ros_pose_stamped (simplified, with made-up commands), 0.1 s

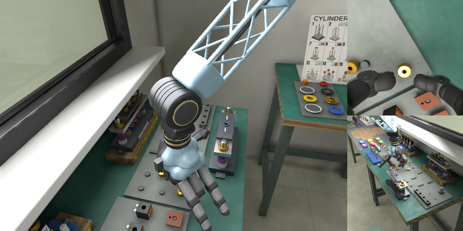R 785 174 34, 1 -1 -100, -90 44 -2, 24, tips 0 -25 158, 30 125 157, 0 22 160, -30 124 157. Camera 611 511 561, 37 -71 -60, -90 -42 -7
pose: {position: {x: 0.7853, y: 0.1742, z: 0.0336}, orientation: {x: -0.530, y: 0.848, z: -0.007, w: 0.003}}
gripper: {position: 0.0243}
thumb: {thumb_x: 0.0000, thumb_y: -0.0253, thumb_z: 0.1582}
index: {index_x: 0.0303, index_y: 0.1248, index_z: 0.1569}
middle: {middle_x: 0.0000, middle_y: 0.0223, middle_z: 0.1601}
ring: {ring_x: -0.0303, ring_y: 0.1242, ring_z: 0.1571}

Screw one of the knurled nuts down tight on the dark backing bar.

pose: {position: {x: 0.7857, y: 0.1740, z: 0.0319}, orientation: {x: -0.530, y: 0.848, z: -0.008, w: 0.007}}
thumb: {thumb_x: 0.0000, thumb_y: -0.0252, thumb_z: 0.1583}
index: {index_x: 0.0303, index_y: 0.1249, index_z: 0.1572}
middle: {middle_x: 0.0000, middle_y: 0.0225, middle_z: 0.1600}
ring: {ring_x: -0.0303, ring_y: 0.1243, ring_z: 0.1577}
